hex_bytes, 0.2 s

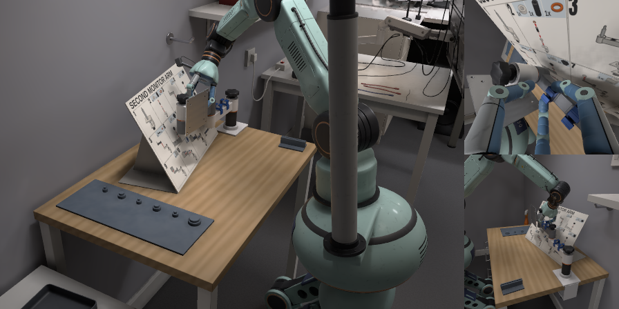R -100 552 1317, -32 73 -60, 34 68 65, 31, tips 0 -21 147, 19 16 147, -19 16 147. Base. Camera 1529, 2 48 88, 100 -5 0

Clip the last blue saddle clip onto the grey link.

7F4836837800800800E6B8008008007F87D47FA8017EF7F2800800800
